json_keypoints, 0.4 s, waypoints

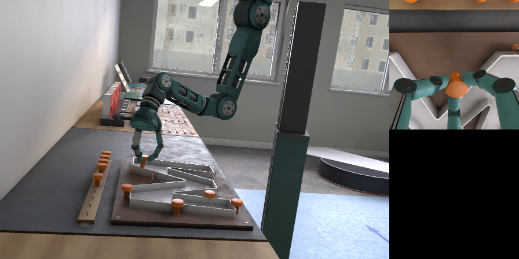R 344 300 95, 0 0 -100, -20 -98 0, 23, tips 0 -16 150, 19 11 151, -19 11 151. Base. Camera -10 1415 422, 17 -97 -19, -98 -19 11
{"arm": {"points": [344.1, 300.1, 215.2, 348.8, 320.9, 95.1, 340.1, 278.4, 95.2], "thumb": [0.0, -16.5, 150.5], "index": [18.9, 10.9, 151.1], "middle": [-18.8, 10.8, 151.3]}, "base": [0.0, 0.0, 0.000]}

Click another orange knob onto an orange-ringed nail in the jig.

{"arm": {"points": [208.9, 239.0, 213.2, 213.3, 262.1, 92.8, 203.0, 211.5, 93.8], "thumb": [0.0, 16.5, 127.5], "index": [-25.2, -12.1, 111.2], "middle": [25.2, -13.2, 110.3]}}
